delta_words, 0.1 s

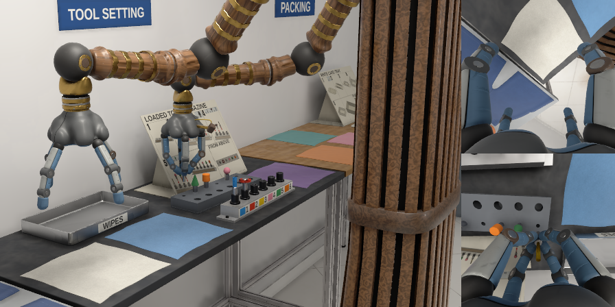R -148 524 1911, -1 100 0, -98 -1 -18, 9, tips 0 -15 178, 15 0 178, 0 14 178, -14 0 179. L -333 417 1358, 0 100 0, 55 0 84, 195, tips 0 110 179, 110 0 179, 0 -110 179, -110 0 179. Base. Camera 648, 0 24 97, 100 0 0

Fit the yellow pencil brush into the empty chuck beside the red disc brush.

R right 16 up 10 near 4 tipaway 0 close 9t500523485i466500475m500467475r534500475 L right 0 tipaway 0 B500500500
